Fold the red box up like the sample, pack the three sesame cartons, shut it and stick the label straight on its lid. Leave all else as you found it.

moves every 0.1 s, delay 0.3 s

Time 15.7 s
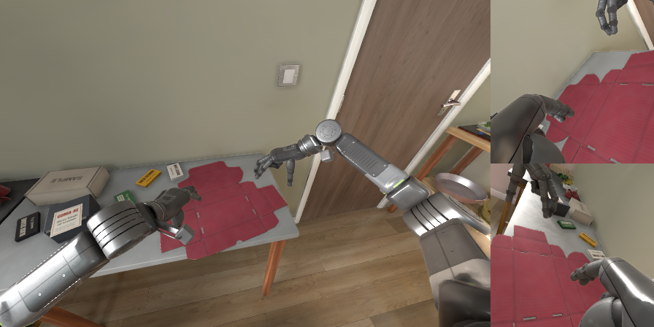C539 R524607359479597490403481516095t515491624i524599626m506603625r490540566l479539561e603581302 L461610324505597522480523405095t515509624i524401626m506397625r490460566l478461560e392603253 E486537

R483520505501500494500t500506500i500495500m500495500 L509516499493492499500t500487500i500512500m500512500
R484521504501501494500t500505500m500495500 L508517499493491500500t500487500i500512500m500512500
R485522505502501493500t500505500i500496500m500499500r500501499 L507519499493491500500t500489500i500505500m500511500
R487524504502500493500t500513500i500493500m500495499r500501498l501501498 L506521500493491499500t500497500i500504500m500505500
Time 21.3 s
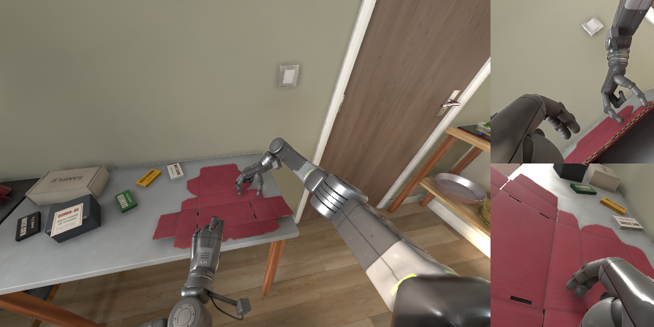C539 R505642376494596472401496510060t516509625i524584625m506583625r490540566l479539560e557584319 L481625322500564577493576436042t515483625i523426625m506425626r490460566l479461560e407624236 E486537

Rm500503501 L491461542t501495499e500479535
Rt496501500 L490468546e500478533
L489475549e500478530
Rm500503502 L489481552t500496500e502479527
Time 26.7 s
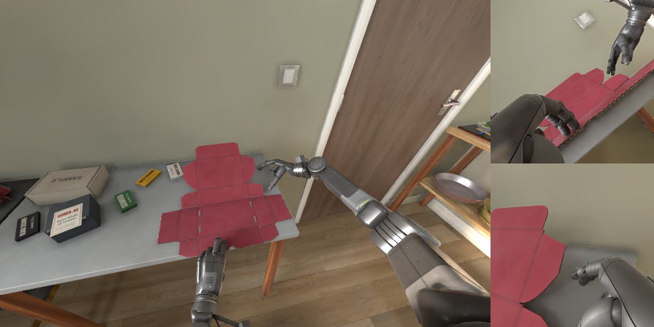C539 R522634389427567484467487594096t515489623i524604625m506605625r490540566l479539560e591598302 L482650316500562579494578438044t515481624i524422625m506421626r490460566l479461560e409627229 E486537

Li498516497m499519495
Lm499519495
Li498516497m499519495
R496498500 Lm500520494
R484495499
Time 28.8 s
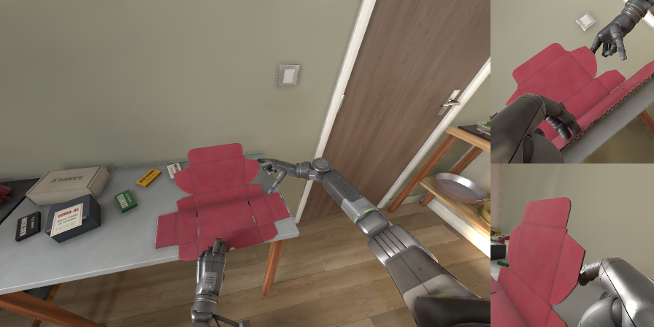C539 R517623374427567484437444554096t516489623i524603625m506605625r490540566l479539560e590604298 L482649316500561579494579439039t515481624i524428625m506426625r490460566l479461560e409627229 E486537

R503503494514486503500i501505498 Li499509499m500516496
R504503493514486503500i501506498 Li499508499
R504502492514487502500i501506498e494493509 Lm500515496
R504502489514487501500i501506498e499493506
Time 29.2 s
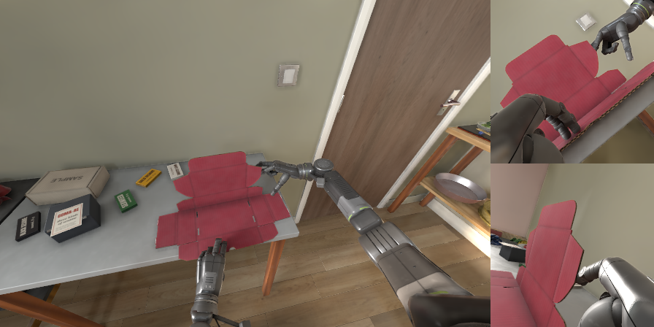C539 R519624371427567484432432528096t516489623i523599626m506605625r490540566l479539560e586605300 L482649316500561579494579439039t515481624i524427625m506426625r490460566l479461560e409627229 E486537

R504502486513487498500i501506498
R505503481513488494500
R506506476512490490500 Li499507498
R507511470509494485500 Li499507499
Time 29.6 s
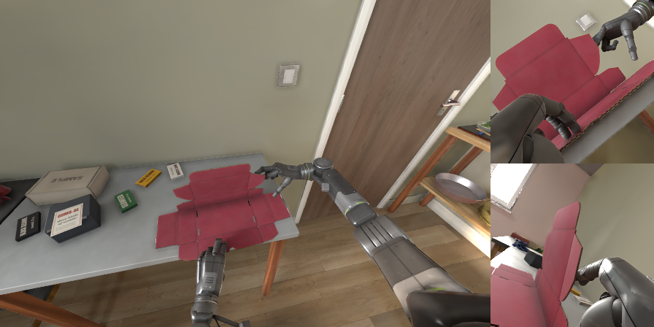C539 R521625366428568484431427501096t516489623i524603625m506605625r490540566l479539560e583602303 L482649316500561579494579439039t515481624i524427625m506426625r490460566l479461560e409627229 E486537

R507513469505497482500 Lm500515497
R507515470504499481500
R506515477503500483500 Li499507499
R503510488502500490500
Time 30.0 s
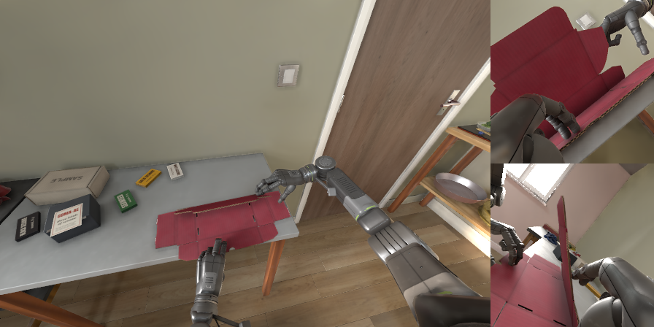C539 R524628356442581488421441483096t516489623i523605625m506605625r490540566l479539560e590603299 L482649316500561579494579439039t515481624i524427625m506426625r490460566l478461560e409627229 E486537

R500505496i503500500 Li499507499
Ri503499500
hold
Ri504499500m501499500
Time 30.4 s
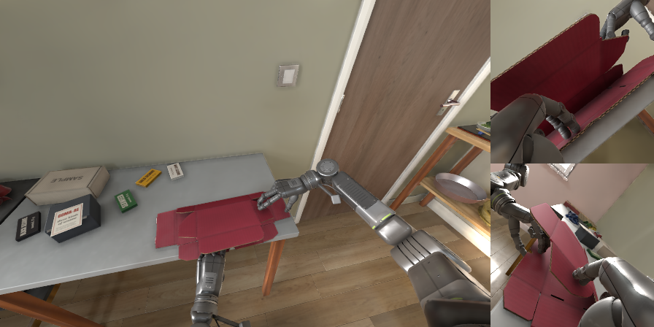C539 R527633349458590492412457481096t516489623i522607624m506605625r490540566l479539560e600601292 L482649316500561579494579439040t515481624i524426625m506425625r490460566l479461560e409627229 E486537

R498501501t500501500i503497501m500498500 Li499506499
R493492513499497503500t499506501i502492501m500495500
R486480529497495508500t499507501i501490501m500495500
R484473543495498510500t499507500i501492500m500495500 Lm500516496
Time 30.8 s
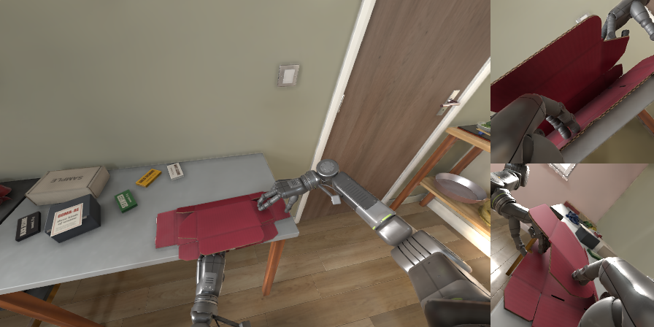C539 R527633348458590491412457481096t516489623i522605625m506604625r490540566l479539560e600602292 L482649316500561579494579439040t515481624i524426625m506425625r490460566l479461560e409627229 E486537

R487474548493504508500t500505500m500495500
R494482550493508503500m500495500
R500491550494510500500t500506501i500499500m500496500r500500499
R511496543497509495500t500501500m500498500r500499500
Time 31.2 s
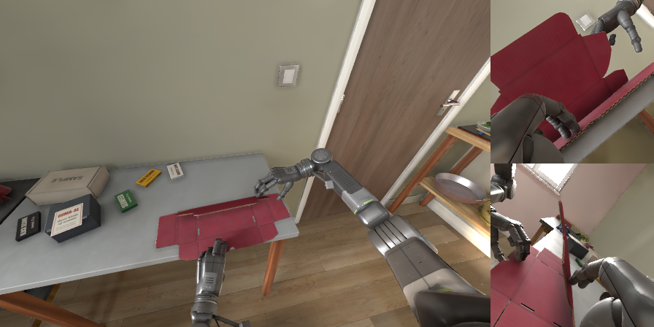C539 R522625360449585485417447481085t515497624i523595626m506599625r490540566l479539560e590600301 L482649316500561579494579439040t515481624i523426625m506425625r490460566l479461560e409627229 E486537

R527495532499506491500r500499500
R531496516502504488500r500500501
R520500496504502489500r500501500e530503488
R507505481506500491500e539517477
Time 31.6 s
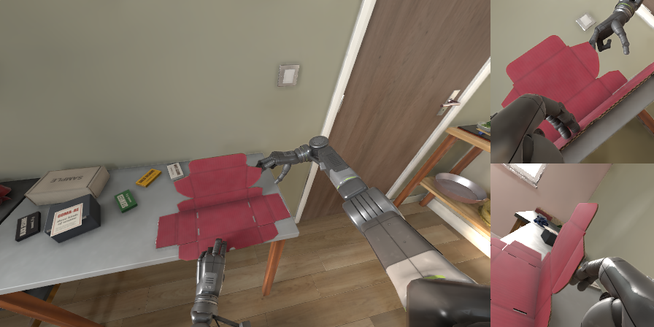C539 R524621378449585485415448495078t515501625i523594625m506594625r490540566l479539560e576590314 L482649316500561579494579439040t515481624i523426625m506425625r490460566l478461560e409627229 E486537

R498507473506499491500e537517475
R489511469506499489500 Lm499516496
R476517468505499487500
R462519474504499488500
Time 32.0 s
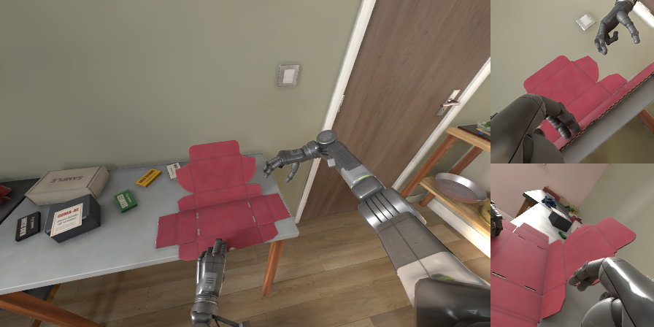C539 R532622376462592492408461494079t515500624i523594626m506594625r490540566l479539560e584588312 L482649316500561579494579439040t515481624i523426625m506425625r490460566l479461560e409627229 E486537

R451519481502499489500 Li500506499
R447518486501499490500
R446517488501500491500 Lm501516496
R446515489501500491500
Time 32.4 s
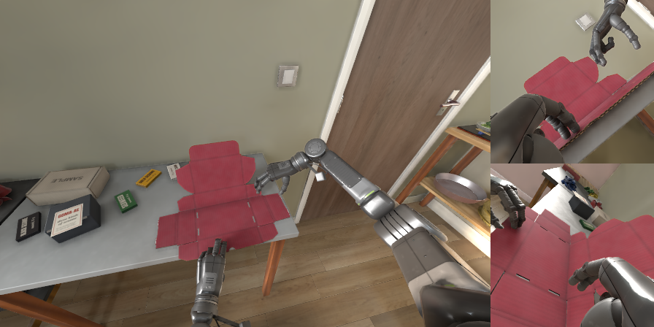C539 R522629364478598498403478491079t515500624i523594626m506594625r490540566l479539560e592593304 L482649316500561579494579439040t515481624i523426625m505425625r490460566l479461560e409627229 E486537

R447515491502500492500
R453519495502500492500e467502512
R465525497502500492500e472502508
R482525499 Li499505499
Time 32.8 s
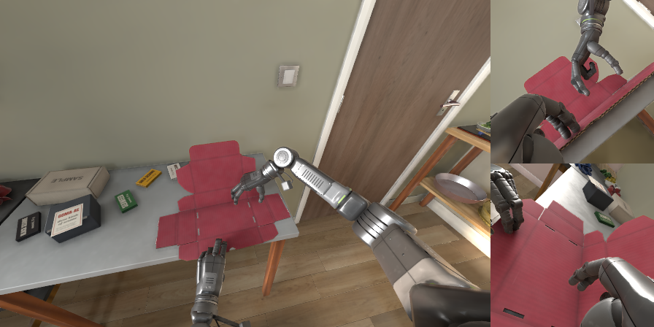C539 R501636358492600499401492490079t515500624i523594626m506594625r490540566l479539560e582596308 L482649316500561579494579439040t515481624i524426625m506425625r490460566l479461560e409627229 E486537

R494521500
R501516501i500501500 Lm499517495
hold
R503516501i500504500m500502501
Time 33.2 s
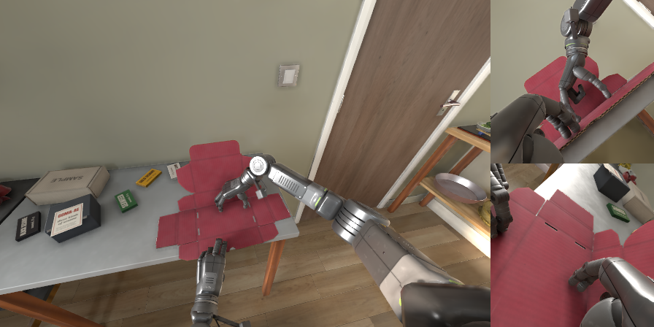C539 R489643357499600502401499490078t515499624i524593626m506593625r490540566l479539560e571597311 L482649316500561579494579439040t515481624i524426625m507425625r490460566l479461560e410627229 E486537

Li500507499
L498511501t500499500i500504500m500513497
Rt500502501i499505499 L500503502496499500500i500501500m500504499
L502492503496498500500t500492499i500504500m500505499r500500499l500500499
Rt499502501i499506499 L510485506497497500500i500504500m500504499r500500498l500500498
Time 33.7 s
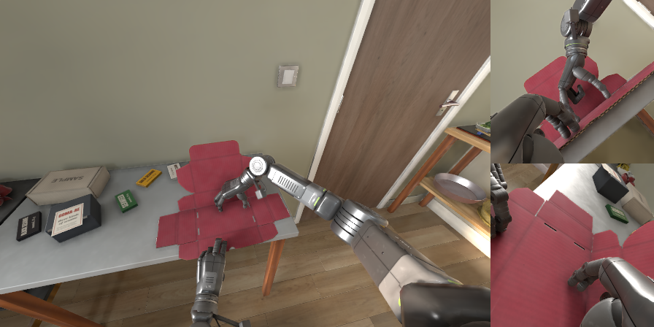C539 R489643358498600502401499490079t515498624i524592626m507593625r490540566l479539560e570598312 L482649317500561579494579439041t515481624i524425625m506424625r490460566l479461560e409627230 E486537

Rt499504501i501500500m499504501 L521481509498496500500t500493499m500503500
Ri500498500 L532487511499498500500t500494499i500503499m500503500r500500498l501500498e531509516
Rt498505500m498506501 L539495513499502499500t500502501i500502500m500502501r500500502l501500501e532507519
Rt498505500i500498500 L531498512499506498500t501495499i499504499m500502499r500500501
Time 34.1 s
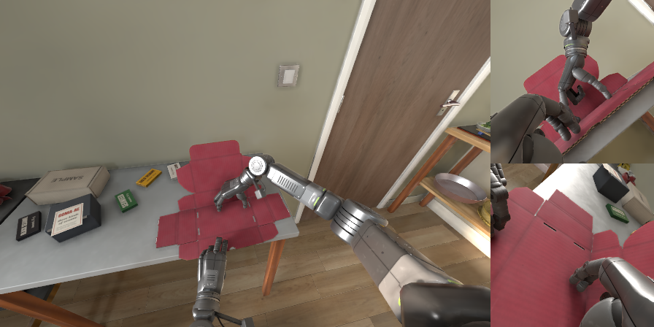C539 R489643358499600503401499490083t516497624i523597625m507592624r490540566l479539560e570598312 L483647317498563577495577437032t515475624i524428625m506428624r490460565l478461559e412628230 E486537

Rt499505500 L516497508498510496500t502486496i499508499m500506498r500499499l500500499
Rt499506501i500498501m498506502 L503492506498509496500t500502500i500500501m500500501r500500501l500500501
L497484507t500506501i501498501
Ri500497501 L496476511499500498500t500510503m500497502
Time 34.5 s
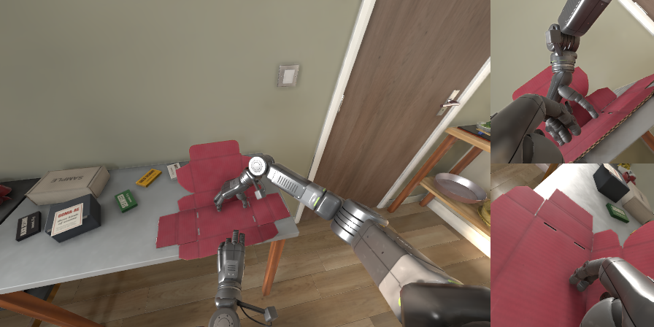C539 R488643357499600503401499490082t515498624i523596625m507593624r490540566l479539560e570598312 L497643321500564577495576436028t515474624i524431625m506431625r490460565l479461559e422631236 E486537

L495472516498497497500t500503501e501495514
L494472523496495497500t500497500
Rt501505500i501498500 L492477529495494499500t500492499
L490487533494494500500t500488499
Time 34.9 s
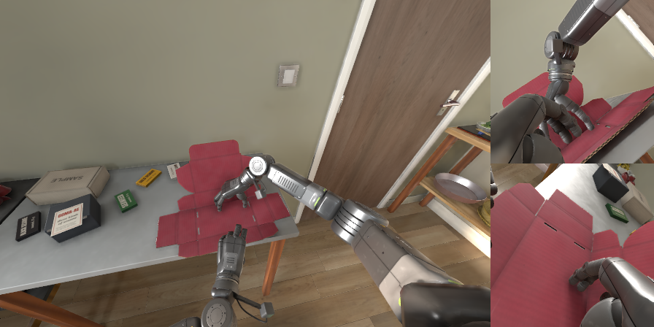C539 R489643358499600503401499490081t514499624i523595626m506594625r490540566l479539560e570598311 L498638323509566575493575434035t515481625i524431625m506431626r490460566l479461559e419629239 E486537

Rt504504501 L489498536493493500500t499487499
Rt505504501m501504502 L490509535492493500500t499486498e512495520
Rm502504502 L491517531492493501500t499490498e511495517
Rt506503501i500499500 L493517522494495501500t500493499
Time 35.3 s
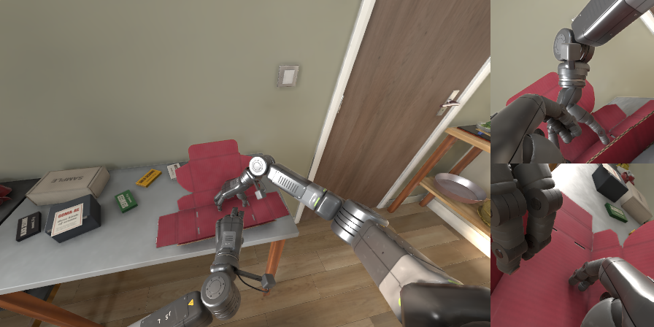C539 R489643358499600504400499490080t511500624i524594626m505595625r490540566l479539560e570598311 L495629333505570571500571430038t516484625i524431625m506431626r490460566l479461560e422627247 E486537

Rt506503501i499500500m502504501
Rt506503501i500501500 L497505504499499500500t500498500
Rt507503501
Ri500501500m502503501 Lt501500500
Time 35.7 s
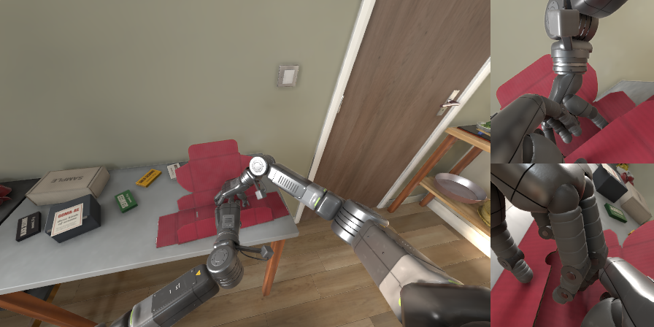C539 R489643358498600504401499490079t512500624i524593626m505595626r490540566l479539560e570598311 L492633343499577564506564423026t514472624i524431625m506431626r490460566l479461560e427625253 E486537

Rt508502501 L498501500499499499500t501503500i500497500m500497500
L499492493495497495500t501511501i500492500m500491500
Rt508502500 L501487484491495492500t500519500i500486500m500486499
Rt505502500m501501500 L503492477489497490500t500522500i500488500m500488500
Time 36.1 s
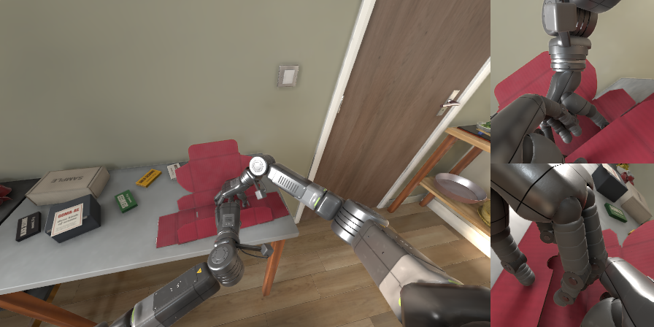C539 R489643358498600504400499490079t513500625i524594626m506595626r490540566l479539560e570598311 L492633344499578563507563422026t515472624i524431625m506431626r490460566l479461560e427625253 E486537

Rt502506501i500498500m500498500r500500498l500500499 L500495479488500489500t500518499
Rt502509501i500496500m500495500r500500497l500500497 L488488490487502488500t500506500m500497500e487497501
Rt502507501i500497500m500496500l501500497 L477480499488503486500t500498500
Rt502505500i500498500m500497500r500500497 L468486499489502484500
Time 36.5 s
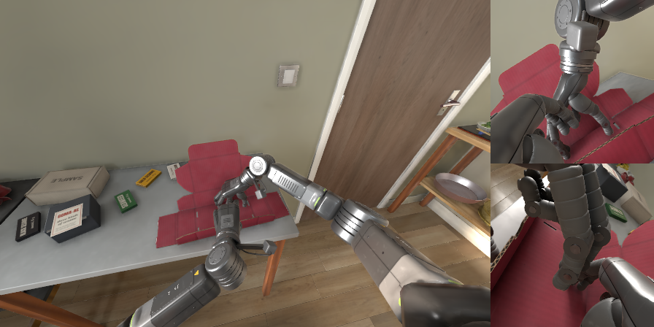C539 R488643358498600504401499490080t514500624i524594626m507595625r490540566l479539560e570597311 L493630336506584553517552416059t515491624i524417626m506417625r490460566l479461560e429627251 E486537

Rt502504500i500499500m500498500r500500497l500500498 L463498492491501483500t500496500
R504516496t503503501r500501498l500501498 L458507486492501482500
Ri501500501m501499501l500500499 L455511484492500482500e454494460
Rt503502501r500500501l500500501 L453515484492500482500e453488457
